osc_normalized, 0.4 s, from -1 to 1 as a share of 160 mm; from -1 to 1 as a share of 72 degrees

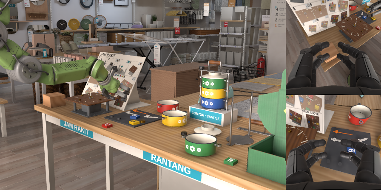R 615 -263 101, 76 3 -65, 3 -100 -1, 34, tips 18 -25 130, 18 25 131, -18 24 131, -18 -24 131. L 559 205 197, 53 -59 -62, -74 -67 0, 21, tips 18 18 147, 18 -18 147, -18 -18 147, -18 18 147. Base. Camera -661 -1199 462, 82 52 -22, 54 -84 0

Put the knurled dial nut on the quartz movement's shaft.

[-0.041, -0.551, -0.128, -0.003, -0.008, -0.124, 0.47, 0.000, 0.000, 0.000, 0.000, 0.000, 0.000, 0.000, 0.000, 0.000, 0.000, 0.000, 0.000, 0.000, 0.000, 0.000, 0.000, 0.000, 0.000, 0.66, 0.000, 0.000, 0.000, 0.000, 0.000, 0.000, 0.000, 0.000, 0.000, 0.000, 0.000, 0.000, 0.000, 0.000, 0.000]
